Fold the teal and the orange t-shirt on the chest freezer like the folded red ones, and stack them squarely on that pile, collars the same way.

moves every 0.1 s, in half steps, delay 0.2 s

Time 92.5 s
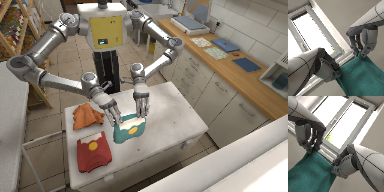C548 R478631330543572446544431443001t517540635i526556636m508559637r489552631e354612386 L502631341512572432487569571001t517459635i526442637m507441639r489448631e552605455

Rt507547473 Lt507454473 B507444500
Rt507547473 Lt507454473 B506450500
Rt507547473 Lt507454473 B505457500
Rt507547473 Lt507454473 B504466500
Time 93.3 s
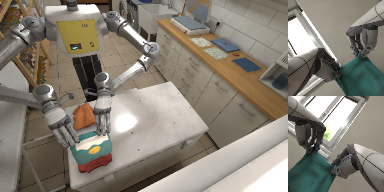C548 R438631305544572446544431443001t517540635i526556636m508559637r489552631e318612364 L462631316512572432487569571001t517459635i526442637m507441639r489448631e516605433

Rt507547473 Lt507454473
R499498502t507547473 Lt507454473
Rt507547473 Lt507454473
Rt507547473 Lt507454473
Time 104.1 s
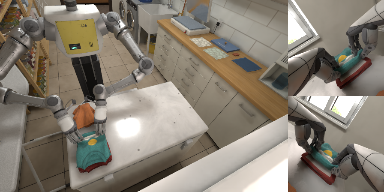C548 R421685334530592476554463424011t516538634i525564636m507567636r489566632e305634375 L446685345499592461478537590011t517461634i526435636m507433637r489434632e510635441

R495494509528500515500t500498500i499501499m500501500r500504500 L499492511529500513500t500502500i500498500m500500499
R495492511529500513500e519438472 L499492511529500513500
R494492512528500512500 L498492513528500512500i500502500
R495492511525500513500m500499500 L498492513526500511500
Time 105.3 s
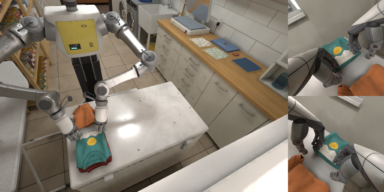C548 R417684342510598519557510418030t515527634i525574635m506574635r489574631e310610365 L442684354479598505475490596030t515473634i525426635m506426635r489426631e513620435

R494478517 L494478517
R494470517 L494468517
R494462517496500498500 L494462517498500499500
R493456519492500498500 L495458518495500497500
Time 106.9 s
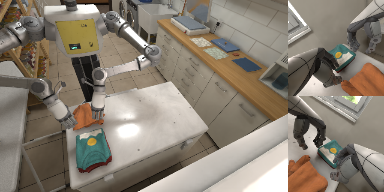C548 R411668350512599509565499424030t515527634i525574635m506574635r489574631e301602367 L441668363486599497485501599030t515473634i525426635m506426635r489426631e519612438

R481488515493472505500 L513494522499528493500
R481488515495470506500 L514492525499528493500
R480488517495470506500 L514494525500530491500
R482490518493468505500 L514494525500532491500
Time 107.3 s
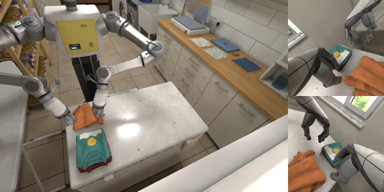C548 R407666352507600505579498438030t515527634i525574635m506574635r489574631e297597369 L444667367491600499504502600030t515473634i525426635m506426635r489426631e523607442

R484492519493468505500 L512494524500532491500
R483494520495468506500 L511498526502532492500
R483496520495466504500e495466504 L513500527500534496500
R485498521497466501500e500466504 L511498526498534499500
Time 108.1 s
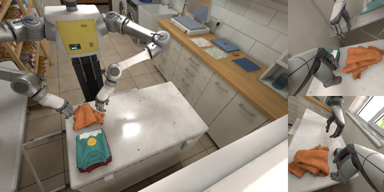C548 R399664360500600500599500485030t515527634i525574635m506574635r489574631e292583373 L449667378500600500553500585030t515473634i525426635m506426635r489426631e531595451

R489498521500470500500 L507506522500528500500
R490500520500472500500 L507506522500526500500
R493500519502476501500 L506506519500524500500
R495498518501478503500 L503506515500522500500
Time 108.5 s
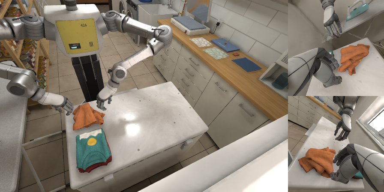C548 R397664364501600500600499508030t515527634i525574635m506574635r489574631e293576373 L451668382500600500571500571030t515473634i525426635m506426635r489426631e532588453

R496498516499482502500 L502506514503518499500
R497498514500486500500 L501504512503516499500
R497498510500492500500 L500502509
L500500504500502500500
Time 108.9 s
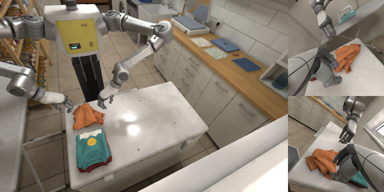C548 R395664367500600500597500523030t515527634i525574635m506574635r489574631e295573373 L452670385500600500581500559030t515473634i525426635m506426635r489426631e531582452

hold
L501498503
R503498499500498500500t500497500i500502500m500503500r500503500 L499498506
R506498485500496500500t499496500i500504500m500504500r500504500 L491496518500496500500
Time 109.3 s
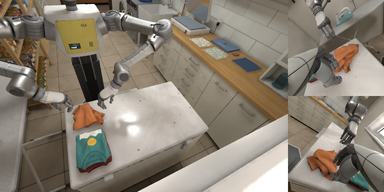C548 R395664368500600500597500525030t515527634i525574635m506574635r489574631e295572373 L452670385500600501582500557030t515473634i525426635m506426635r489426631e531580452

R511498470500496500500 L484496532500490500500
R518498460499494502500r500502500 L480496544500486500500
R521498455499490502500 L475496548500484500500
R526498453500490500500 L468496549500482500500
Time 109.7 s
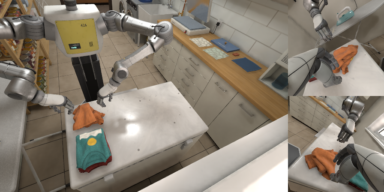C548 R396664364501600500596499527037t514524634i525577635m506577635r489577632e297573371 L450670389500600501580499560030t515473634i525426635m506426635r489426631e532583454

R530498455500490500500e543516477 L463496546500480500500
R531498462500488500500e548514477 L458498542497480501500
R535496471499486502500e548520477 L454498533497478501500
R538498488499488502500e544520480 L451498517500478500500
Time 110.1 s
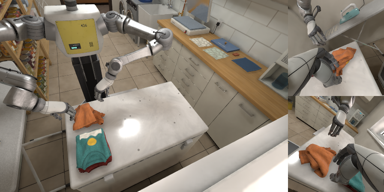C548 R403664352500600500593500536038t514524634i525578635m506578635r489578632e304576367 L442669399500600500570499572030t515473634i525426635m506426635r489426631e535594458

R541502503500490500500e545512483 L444502505500478500500
R545508517498492499500 L433504495500478500500
R553512527498494499500 L424506490500478500500
R558516536500494500500 L421508487500480500500e428542425
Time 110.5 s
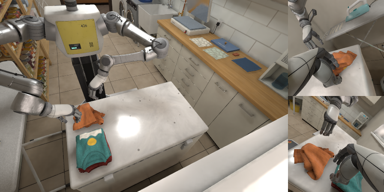C548 R411664350500600501590500544038t514524634i525578635m506578635r489578632e314579363 L431669402500600500556500583030t515473634i525426635m506426635r489426631e530606452

R560518537500494500500 L423512488500480500500e427538431
R557520538498494499500 L432512488498482499500
R553522536499494497500 L445514490497486501500
R547526535e547518492 L455518491497490501500
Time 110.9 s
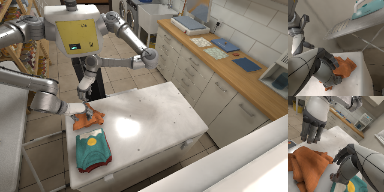C548 R423668356499600501588500548038t514524634i525578635m506578635r489578632e325581360 L416671399500600501544499590030t515473634i525426635m506426635r489426631e515616436

R543530534501500498500e548518493 L461522493497496501500
R538532531e543520495 L470524493497498501500
R535534529500500496500e540524496 L474526493497498501500
R533532528500500496500e535524498 L479526494496498503500
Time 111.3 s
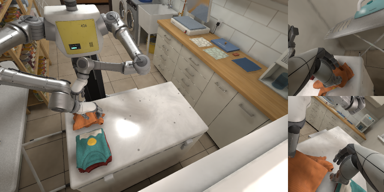C548 R435675364500600501587499550038t514524634i525578635m506578635r489578632e336584358 L404676396500600499537501593030t515473634i525426635m506426635r489426631e503624429

R527530527 L483524494
R522526523501500498500 L488520496497498501500
R517522520 L492516498
R510512512 L496510498
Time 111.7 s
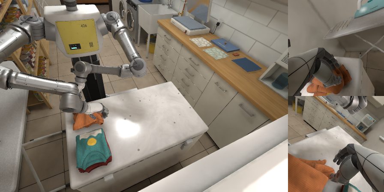C548 R441683369502600502587498550038t514524634i525578635m506578635r489578632e343588357 L400682394499600498535502594030t515473634i525426635m506426635r489426631e498630428

hold
hold
hold
R500502504 L499506502
R502508505 L499516502
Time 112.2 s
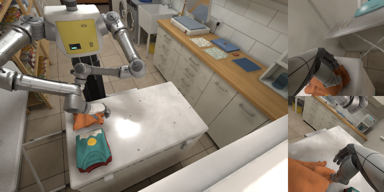C548 R443685371502600502587497550038t514524634i525578635m506578635r489578632e346590357 L399684393499600497535503594030t515473634i525426635m506426635r489426631e497632428

R504514506499500497500 L499524502
R504518506 L499526502
R502522505 L499528502497500501500e501512507
R502526505500502500500 L500530500
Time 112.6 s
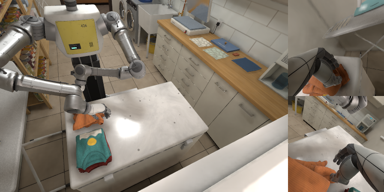C548 R443687371503600502587496550038t514524634i525578635m506578635r489578632e347592357 L399687393499600497535503594030t515473634i525426635m506426635r489426631e497634429

R502528505 L501530503
R501528503e511516501 L501526503
R499524502e511514501 L501520503
R501518503e504518502 L501514503
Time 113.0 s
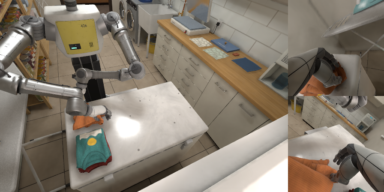C548 R444693372503600502587496549038t514524634i525578635m506578635r489578632e348596357 L399694393499600496535504594030t515473634i525426635m506426635r489426631e496638431

R501508503 L499508502
hold
R498500504 L501500503m500500501
hold
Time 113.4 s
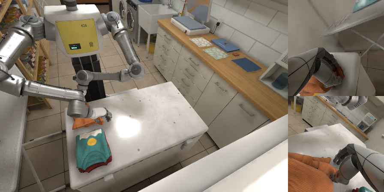C548 R444697371504600502587496549038t514523634i525578635m506578635r489578632e349598358 L399697393499600496535504594030t515473634i525426635m506426635r489426631e496640432

hold
R499500502
R499502502 L501502503
hold
R501502503t500500501
hold
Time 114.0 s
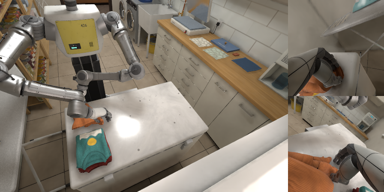C548 R444697371503600502587496549038t514524634i525578635m506578635r489578632e349598358 L399698393499600496535504594030t515473634i525426635m506426636r489426631e496640432

hold
R500504504
hold
Lr500499501
Lm500500499
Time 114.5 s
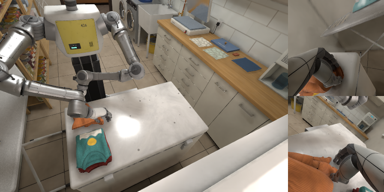C548 R444697371503600502587496549038t514524635i525578635m506578635r489578632e350598358 L399698393499600496535505594030t515473634i525426635m506426636r489426631e496640432

hold
Rt500500499
hold
Rt501505500i500498501m500497500r500496500 Lt500497500i500503500m500502501r500504500
Rt501504500i500497500m500495500r500495500 Lt501495500i500505500m500504501r500506500
Ri500496500m500495500r500494500
Rt501504500i500495500m500495500r500494500 Lt501496500i500505500m500505500r500506500
R500502504i500496500m500495500r500494500 L502502501t501496500i500505500m500505500r500506500
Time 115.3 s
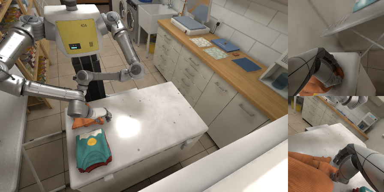C548 R444697371503600501587497549035t514525634i525577636m506576635r489576632e350598358 L399698393499600496535505594027t515471634i525428635m506427635r489427632e496640432

Rt501504500i500495500m500495500r500494500 Lt501496500i500505500m500505500r500506500
Rt501504500i500495500m500495500r500494500 L501502503t501496500i500505500m500505500r500506500
Rt501504500i500495500m500495500r500494500 Lt501496500i500505500m500505500r500506500
Rt501504500i500495500m500495500r500494500 Lt501496500i500505500m500505500r500506500
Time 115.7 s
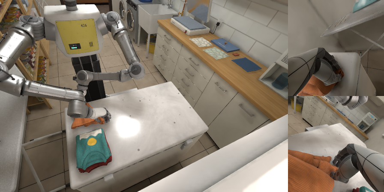C548 R444697371503600502587496549025t515529634i525571635m506569635r489568632e350598358 L399698393499600496535505594014t516466634i525435635m506435635r489435632e496640432

Rt501504500i500495500m500495500r500494500 Lt501495500i500505500m500504500r500506500
Rt501504500i500495500m500495500r500494500 Lt501495500i500506500m500504500r500506500
Rt501504500i500495500m500495500r500494500 L501502503t501495500i500506500m500504501r500506499
Rt501504500i500495500m500495500r500494500 Lt501494500i500506499m500504501r500506499
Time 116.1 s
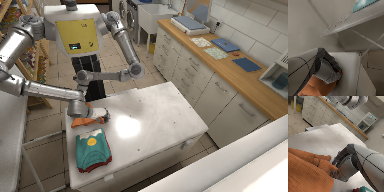C548 R444697371503600502587496549015t516533634i525565635m506563636r489560632e350598358 L399698393499600496535505594004t516462635i525441636m506441635r489441632e496640432

R501504503t501504500i500495500m500494500r500495499 Lt501493499i500505498m500505500
Rt501505500i500494500m500494500 Lt501491499m500505500
Rt501505500i500494499m500494499 L501502503t502481493i497510496m500505497
Rt500501500i500493498m500496499r500499500 Lt505464484i495519492m499509495
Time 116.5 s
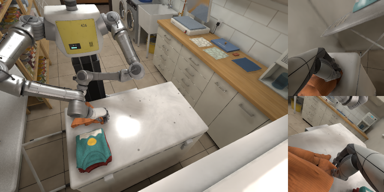C548 R444697371503600502587496549005t516537634i525559636m506557636r489553632e350598358 L399697393499600496535505594000t517460636i525446636m506445636r489447631e496640432

Rt502517495i498490496m500494497 Lt507451471i492527486m499514491
R498504504t504534485i495482492m499489494 Lt507455473i493528485
Rt507547474i493475487m498485491 Lt506458474i493529485
Rt507546474 Lt505463476i491529485m500503498
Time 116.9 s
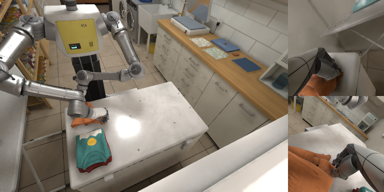C548 R444697372503600502587496549001t516537635i526554635m507554636r489551631e350598358 L399697393499600496535504594000t518453634i524445636m506451633r489448631e496640432

R500502504t507546474 Lt505464477
Rt507546474i493474486m497483490 L501502503t505463476
Rt507547474m497483491 Lt505463476
Rt507547474 Lt505463476
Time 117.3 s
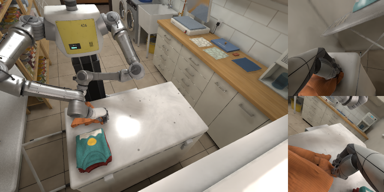C548 R444697371503600502587496549000t517538634i525554636m508554636r489551631e349598358 L399698393499600496535504594000t519448632i527444636m505458629r489449631e496640432

Rt507547474i493474486 Lt505463476
R499504502t507547474m497483490 Lt505463476
Rt507547474 Lt505463476
Rt507547474 L501502503t505463476
R501502503t507547474 Lt505463476
Rt507547474 Lt505463476
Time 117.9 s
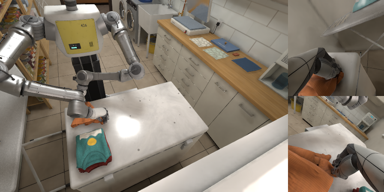C548 R444697371503600502587496549000t516538635i525554636m507554637r489551631e349598358 L399698393499600496535504594000t519448632i527444636m505458629r489449631e496640432

Rt507547474 L501504503t505463476
Rt507547474 Lt505463476
R498504504t507547474 L501502503t505463476
Rt507547474 Lt505463476
Rt507547474 Lt505463476
Rt507547474 Lt505463476
Rt507547474 Lt505463476
Rt507547474 Lt505463476
R501500503t507547474 L501498503t505463476
R501492503t507547474 L501490503t505463476
R499482502t507547474 L501482503t505463476
R498472504t507547474 L501472503t505463476
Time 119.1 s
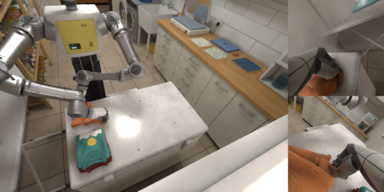C548 R444697371503600502587496549000t516538635i525554636m507554637r489551631e349598358 L399697393499600496535504594000t519448632i527445636m505458629r489449631e496640432

R500466504t507547474 L501466503t505463476
R500464504t507547474 L500464504t505463476
R501464503t507547474 L499464502t505463476
R501466503t507547474 L499466502t505463476e503472486
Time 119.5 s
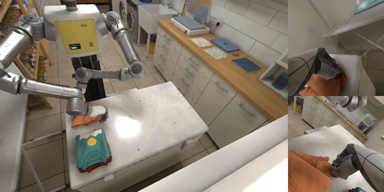C548 R444691371504600502587496549000t517538635i525554636m507554637r489551631e348595357 L399691393499600496535504594000t519448632i527445636m505458629r489449631e496637431

R500470504t507547474 L499470502t505463476e503474486
R500474504t507547474e502484501 L499474502t499506502i498501499m501487506r500496500e501488494
R500482504t507547474 L501482503t499507502i498500500e503486495
R501492503t507547474 L501492503t500503500i498503499m501490505e504490497
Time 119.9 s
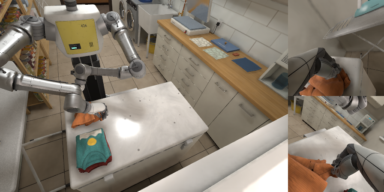C548 R444684371504600502587496549000t517538635i525554636m507554637r489551631e346591357 L399685393499600496535504594000t519448632i527444636m506458629r489448631e497633429

Rt507547474 Lt502493496i498509496m500496502e502498501
Rt507547474 Lt501494497i498509497
Rt507547474 Lt500499499i499505498m500495503
R500496504t507547474 L504494506501502498500t499504501i499502500m500493504r500498501
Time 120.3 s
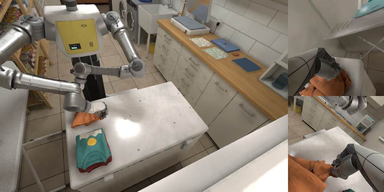C548 R444683371504600502587496549000t517538635i525554636m507554637r489551631e346588357 L399683393499600496535504594000t519450632i527443636m506452632r489445631e497631428

R501494503t507547474 L512488511503504499500t497515502i500491501m500487504r500488502
R500492500499502502500t507547474 L521482515503506499500t495529502i500478501m500468505r500481501
R502490501499504502500t507547474 L528478519503506499500t495533501i500474500m500467502r500478500
R504486502498504499500t507547474 L530476520505508498500i499479499r500486499
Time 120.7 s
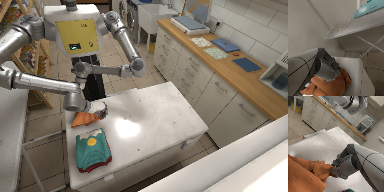C548 R444682371503600502587496549000t517538635i525554636m507554637r489551631e346588357 L401682394499600497537503593001t517458633i527439637m506443635r489438632e498630428

R502486501498504499500t507547474 L532476521505508498500t498510499i499490498r500488499
R500484500500504500500t507547474 L537480519505508498500t500502500i499497499
R501482503500504500500t507547474 L544484516506510496500
R501480503500504500500t507547474 L547490513506508496500i499500500e546460524
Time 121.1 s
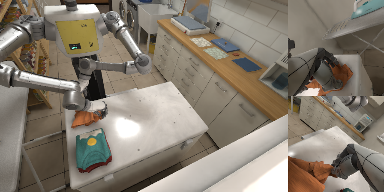C548 R444680371503600501589497546000t517538635i525554636m507554637r489551631e346585357 L408677399500600500542500591054t513485633i526414636m506415636r489417632e506624431

R501478503500506500500t507547474 L550496512504504497500e548464529
R499474502500508500500t507547474 L555498510503502499500t500499500i499501499e547476540
R499470502500508500500t507547474 L561498509503502499500e551474546
R501470503501508498500t507547474 L564498510504502497500m501500500e551470549
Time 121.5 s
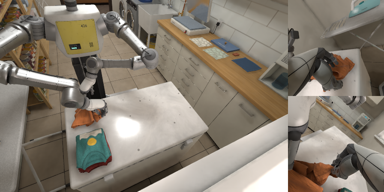C548 R445675370503600501590496543000t517538635i525554636m507554637r489551631e346582358 L418675401502600504546496588054t513484634i525414636m506415636r489415631e515617436

R501466503501508498500t507547474 L568500512504502497500e549472554
R499462502500508500500t507547474 L569500511504502497500e548468556
R499460502500510500500t507547474 L571498511e545460557
R498458504501510498500t507547474 L573498511503502499500e544462563
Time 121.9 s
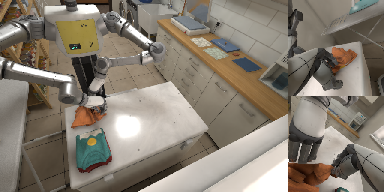C548 R445669370504600502593495537000t517539635i525554636m507554637r489551631e344576358 L433675403503600506548493588053t513484634i525415635m507415636r489415631e526611447

R497452505502512496500t507547474 L572498508503500499500e538466562
R498448504500514496500t507547474 L574496504501496498500e533464559
R499446506501514494500t507547474 L577492499501494498500
R500442509501516494500t507547474 L579490491500494500500
